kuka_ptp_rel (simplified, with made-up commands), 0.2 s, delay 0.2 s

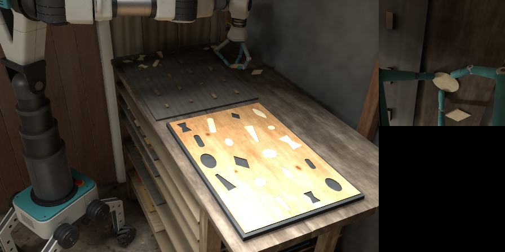R joints 86 41 -96 54 93 -79 63, 703 -444 -20, -2 3 -100, 64 -77 -3, 42, tips 0 -24 166, 25 14 167, -25 14 167. Torso joints 338. Base. Camera -651 -1197 716, 67 49 -56, 59 -81 0

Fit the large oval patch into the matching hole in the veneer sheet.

PTP_REL {A1 1.11, A2 1.14, A3 0.25, A4 1.86, A5 -0.07, A6 -1.21, A7 0.96}
GRIP(26.8)
SET_thumb({thumb_x 0.0, thumb_y -1.3, thumb_z 0.0})
SET_index({index_x 1.0, index_y 0.5, index_z 0.8})
SET_middle({middle_x -1.0, middle_y 0.6, middle_z 0.8})
